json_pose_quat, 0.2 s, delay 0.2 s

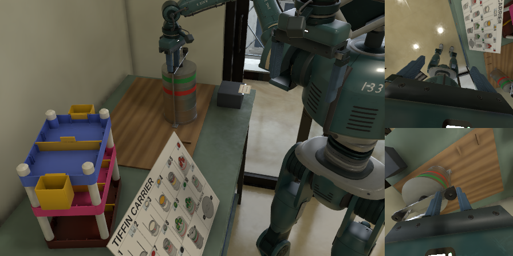R 126 -650 295, 0 -1 -100, 94 33 -1, 36. L 352 16 586, 0 0 -100, 0 -100 0, 110. Base. Camera 889 318 916, -53 -60 -60, -74 67 -1
{"right": {"position": [0.126, -0.650, 0.295], "rotation": [0.000, -0.577, -0.816, 0.004], "gripper": 0.036}, "left": {"position": [0.352, 0.016, 0.586], "rotation": [0.000, 1.000, 0.000, 0.000], "gripper": 0.110}, "base": [0.000, 0.000, 0.000]}

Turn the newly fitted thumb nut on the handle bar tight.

{"right": {"position": [0.125, -0.649, 0.294], "rotation": [0.004, -0.135, -0.991, 0.001]}}
